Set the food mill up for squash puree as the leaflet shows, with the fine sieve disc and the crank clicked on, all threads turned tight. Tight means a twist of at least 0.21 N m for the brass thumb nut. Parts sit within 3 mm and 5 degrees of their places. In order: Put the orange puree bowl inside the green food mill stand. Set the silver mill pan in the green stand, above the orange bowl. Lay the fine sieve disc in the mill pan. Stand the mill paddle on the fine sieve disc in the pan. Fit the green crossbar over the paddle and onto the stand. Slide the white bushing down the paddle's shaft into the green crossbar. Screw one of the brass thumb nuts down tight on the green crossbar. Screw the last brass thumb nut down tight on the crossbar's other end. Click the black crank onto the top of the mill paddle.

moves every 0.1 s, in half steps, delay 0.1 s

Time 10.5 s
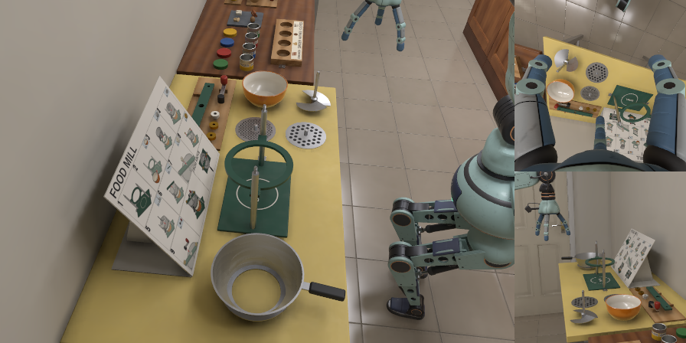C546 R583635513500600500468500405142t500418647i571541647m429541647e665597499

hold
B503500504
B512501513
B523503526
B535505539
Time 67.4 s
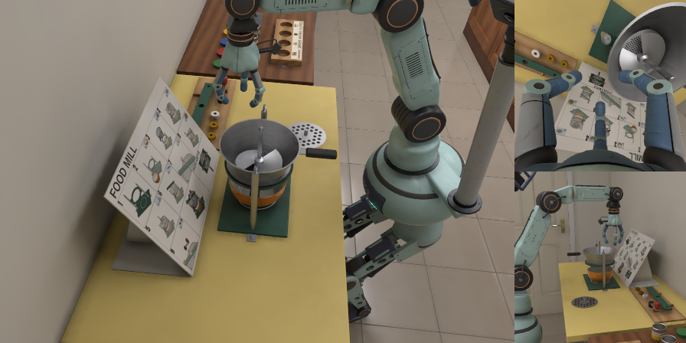C546 R493661475502600500474500403062t500461647i534519647m466520646e579602485

R451556595502554502500
R454560592502556500500
R454564590502560500500
R454566590502564502500
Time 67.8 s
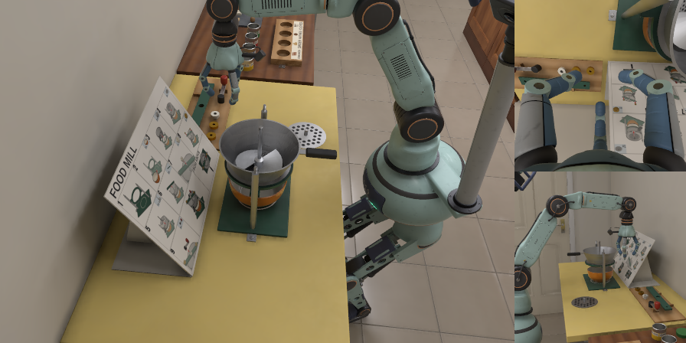C546 R483674496502600500435501424062t500461647i534519647m466520646e569608490

R456566588502566502500
R456566588500570502500
R454564588500570502500
R454564590502570502500
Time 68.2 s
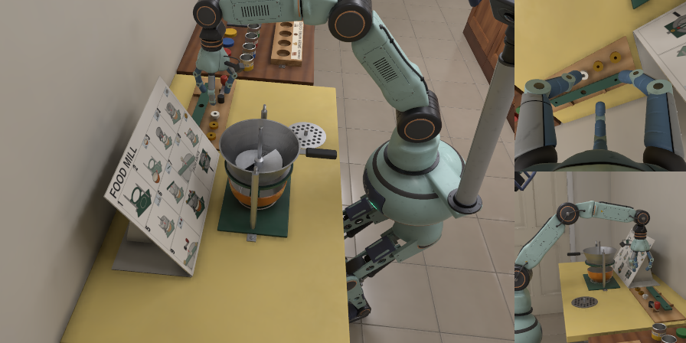C546 R473688516501600499406500466062t500461647i534519647m466520646e557617498

R454560588502566500500
R457552582502556500500
R466542569502536502500
R476530550500518502500
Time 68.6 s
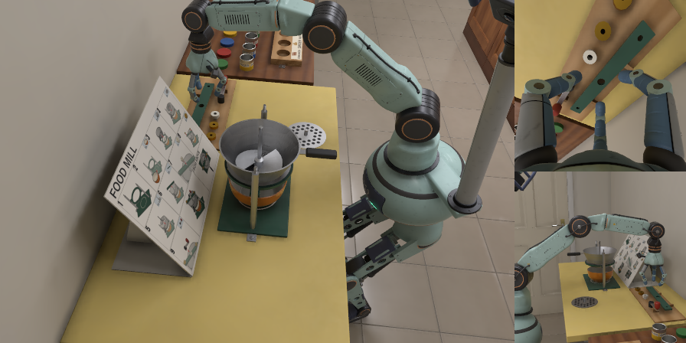C546 R464700534501600500400501507062t500461647i534519647m466520646e547631508

R487514525
hold
R500500498502500500500
hold
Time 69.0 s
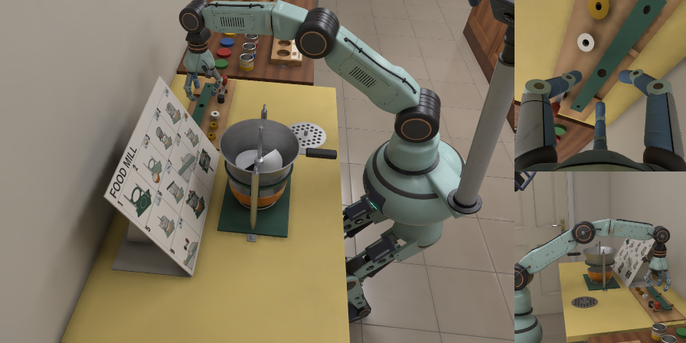C546 R462702537501600500401501510062t500461647i534519647m466520646e545635510

R500500500
R498502500
R494514499500502502500
R488530497500504502500
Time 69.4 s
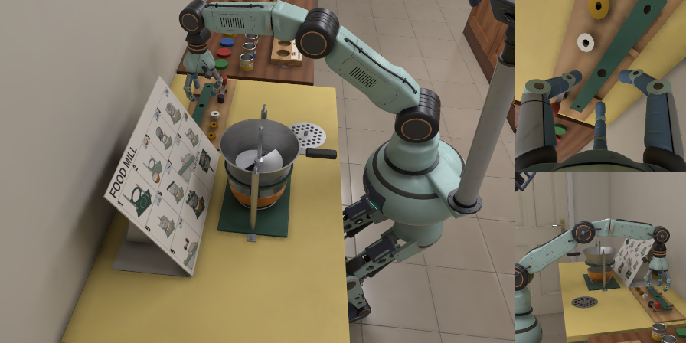C546 R462703537500600500401500511062t500461647i534519647m466520646e545635510

R486546496500506500500
R486552498500506500500
R494546499
R502532498
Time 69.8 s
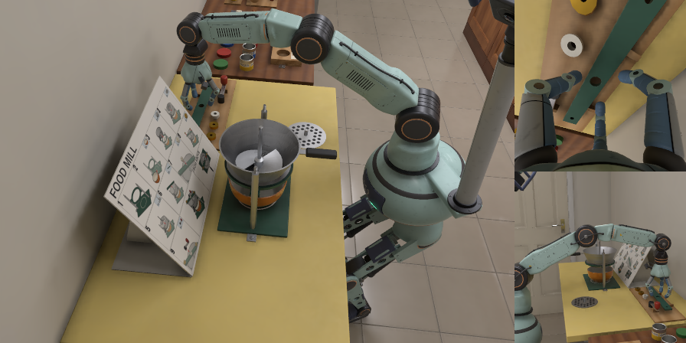C546 R459713537500600500401500515062t500461647i534519647m466520646e542639510

R506516499
hold
hold
hold
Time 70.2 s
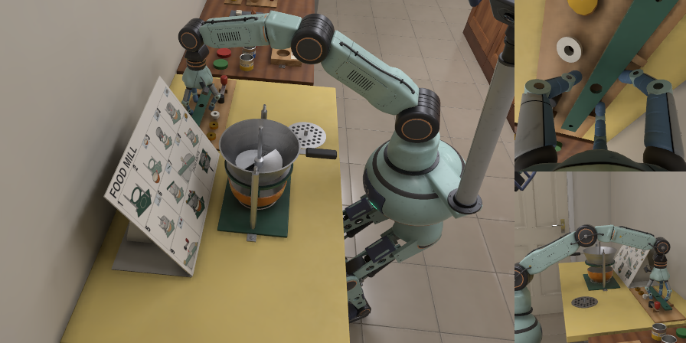C546 R460715536500600500401500515062t500461647i534519647m466520646e542639510

Rt500516500
hold
hold
Rt500509499
Rt500511498
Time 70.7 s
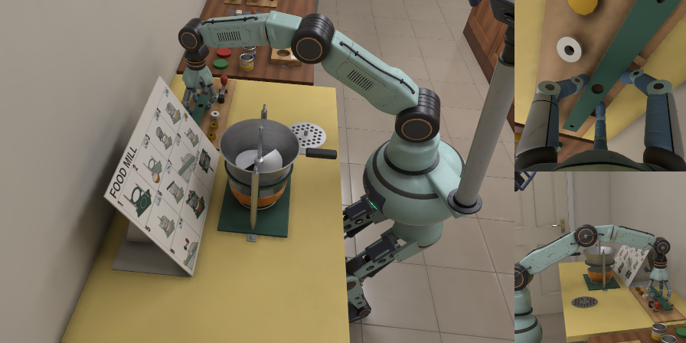C546 R460715536500600500401500515054t500474647i534521647m466521646e542639510

Rt500513497
Rt500513496
Rt500512495
Rt500511494
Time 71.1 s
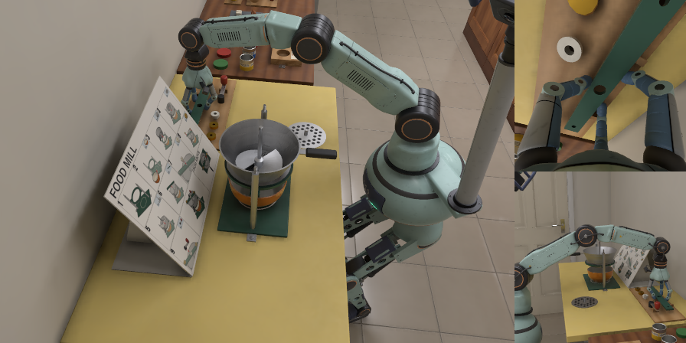C546 R460715536500600500401500514054t500478647i534524647m466524647e542639510

Rt500509494
hold
hold
R500488500
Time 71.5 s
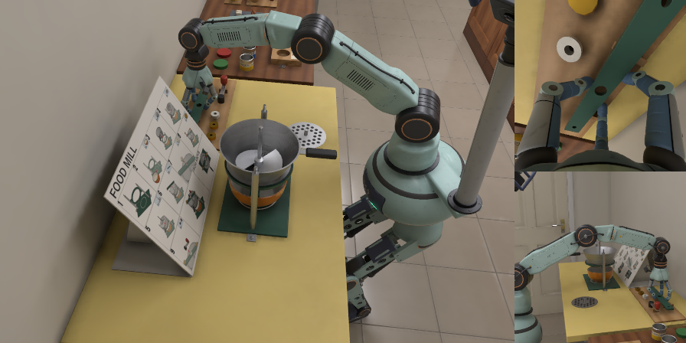C546 R460715536500600500401500514054t500479645i534524647m466525647e542639510

R500476500
R500470500
R500470500
R500480500
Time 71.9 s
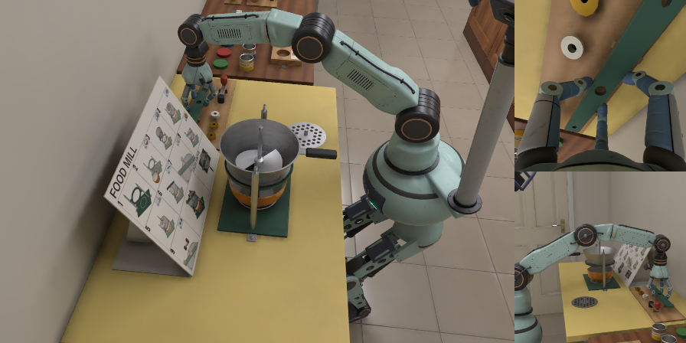C546 R460711536500600500401500514054t500479645i534525647m466525647e543638510

hold
hold
R507480493
R516458484
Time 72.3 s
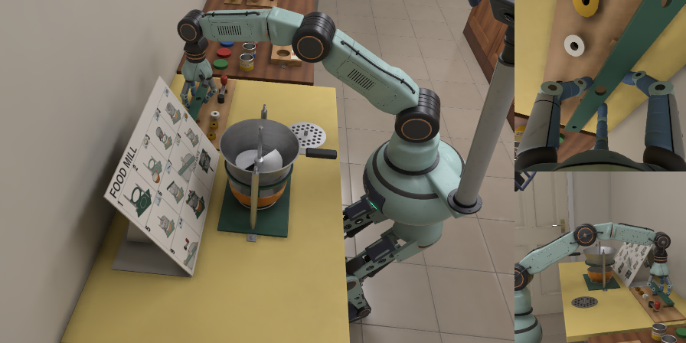C546 R460709536500600500401500515054t500479645i534525647m466525647e543636510

R525432471500500502500
R532416461
R538410450502500502500
R541412442502498502500
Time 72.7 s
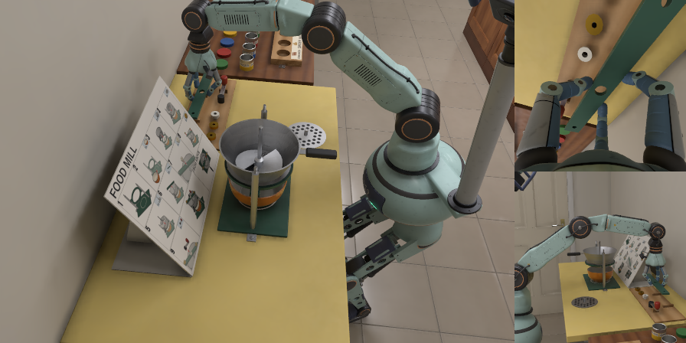C546 R466693529499600500401499515054t500479645i534525647m466525647e552623504

R541418434
R542422428
R541430422500500500500
R541436416500498502500
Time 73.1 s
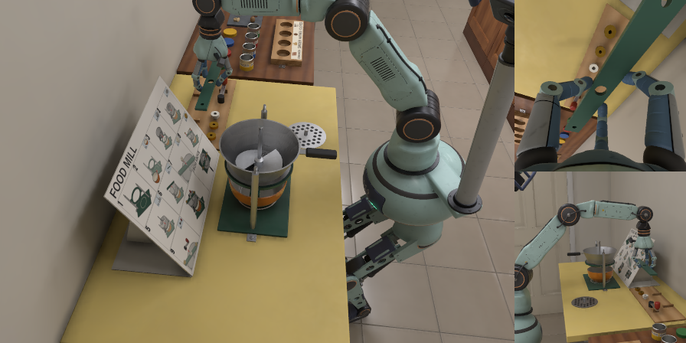C546 R475676514497600501401497514054t500479645i534525647m466525647e563612496

R542440412
R542444410
R538448410500500502500
R538450406
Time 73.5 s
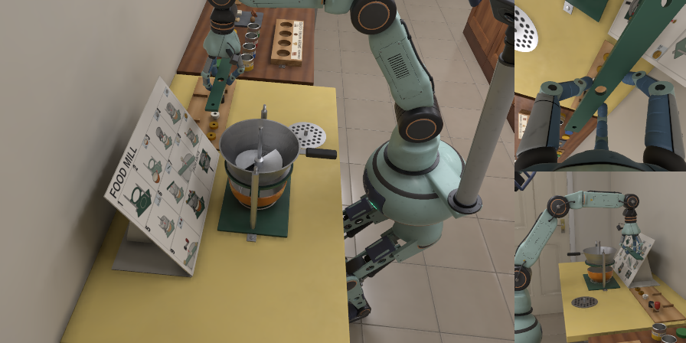C546 R484663495496600501401496513054t500479645i534525647m466525647e574604489

R541454404
R539456404498498500500
R539460404498498502500
R539464404
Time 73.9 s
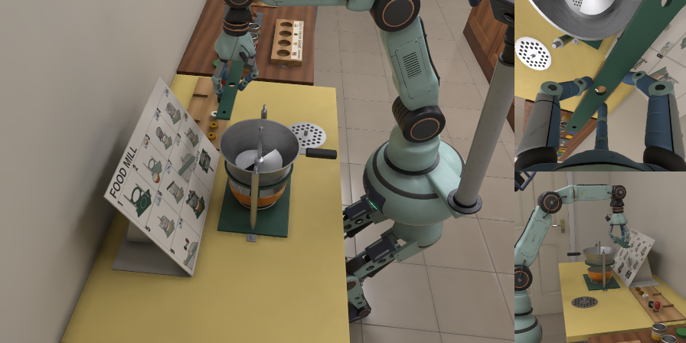C546 R492653474495600501401494512054t500479645i534525647m466525647e582600484

R539470402
R537480401500500502500
R532506413500498502500
R525532432
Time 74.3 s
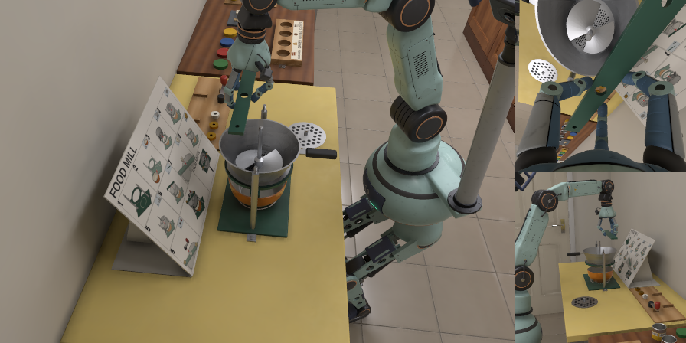C546 R500648452493600502401493512054t500479645i534525647m466525647e586599480

R514534461
R503522488
R500510502
hold
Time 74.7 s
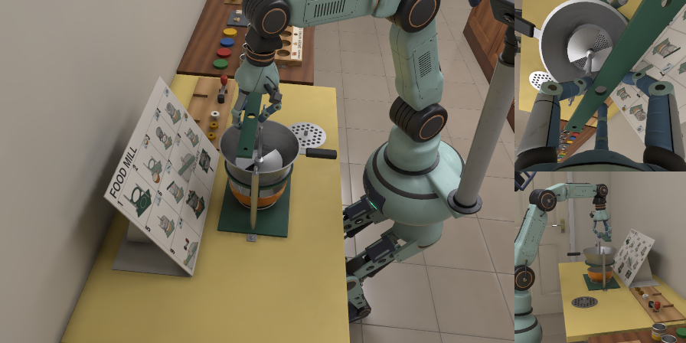C546 R503655445493600502401493511054t500479645i534525647m466525647e587599479

hold
hold
R519508496
R535520494
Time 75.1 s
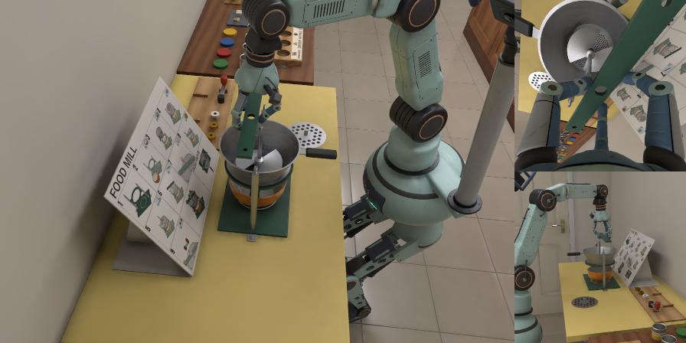C546 R504656445493600501401493511054t500479645i534525647m466525647e588598480

R533524496
R516524498
R504522498498500498500
R502520498
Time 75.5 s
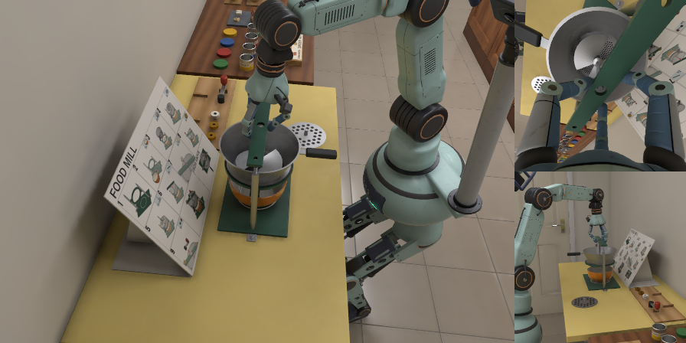C546 R509661444494600501401494511054t500479645i534525647m466525647e591597481

R500512500
R500506500
R500504500
hold
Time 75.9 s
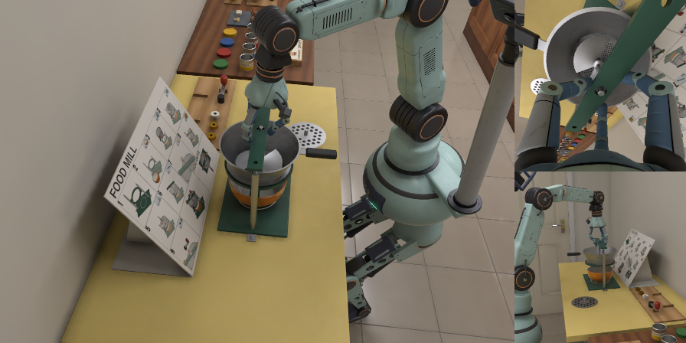C546 R509663444494600501401494511054t500479645i534525647m466525647e591597481

R500500500
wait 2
R500500500
R500502500
R500504500502498500500
R500508502
